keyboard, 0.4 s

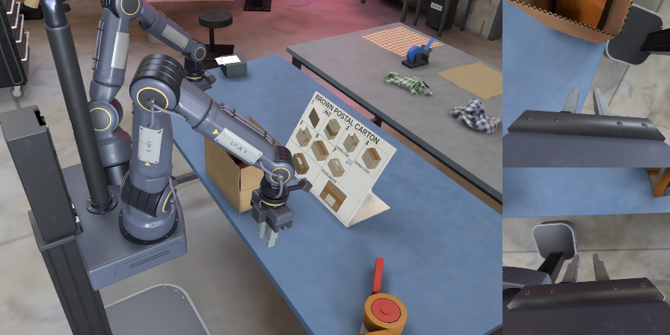R 45 842 807, -8 100 -2, 52 2 -85, 25. L -193 868 1478, -1 100 -3, -75 -2 -66, 26. Base. Camera 1083, 0 61 79, 100 -1 0

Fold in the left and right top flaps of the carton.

R> d14 r1 w79 i2 j1 x7 L> d15 r4 s1 k2 q15 j1 x7
